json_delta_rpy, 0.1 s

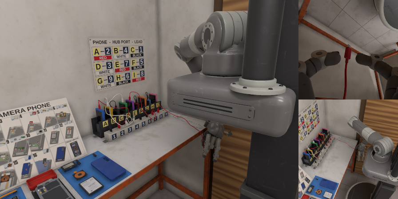R 305 -365 688, 32 28 -90, -63 78 1, 27, tips 0 -26 158, 30 125 157, 0 24 160, -30 125 157. Base. Camera -153 535 1267, 68 -68 -27, -72 -70 -4

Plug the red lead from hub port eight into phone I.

{"arm": {"grip": 0.11}}
